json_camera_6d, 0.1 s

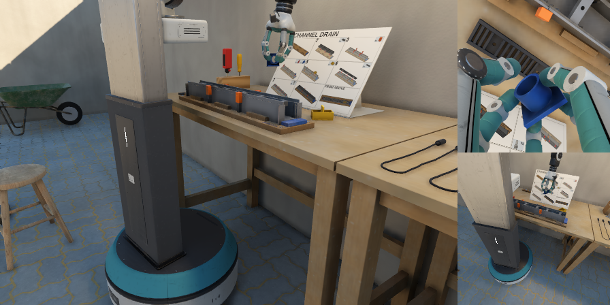R 169 -352 1110, -16 94 30, -17 -32 93, 50, tips 0 -35 146, 21 -5 149, 19 26 147, -19 26 147, -22 -7 150. Base. Camera 1100, -1 -94 -34
{"arm": {"position": [0.169, -0.352, 1.110], "rotation": [-0.973, -0.096, -0.208, -0.166, -0.324, 0.931], "gripper": 0.050, "thumb": [0.000, -0.035, 0.146], "index": [0.021, -0.005, 0.149], "middle": [0.019, 0.026, 0.147], "ring": [-0.019, 0.026, 0.147], "little": [-0.022, -0.007, 0.150]}, "base": [0.000, 0.000, 0.000]}

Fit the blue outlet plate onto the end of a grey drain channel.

{"arm": {"position": [0.176, -0.333, 1.052], "rotation": [-0.955, -0.071, -0.287, -0.252, -0.311, 0.916], "gripper": 0.051, "thumb": [0.000, -0.035, 0.147], "index": [0.013, -0.004, 0.146], "middle": [0.019, 0.027, 0.147], "ring": [-0.019, 0.026, 0.147], "little": [-0.014, -0.006, 0.147]}, "base": [0.000, 0.000, 0.000]}
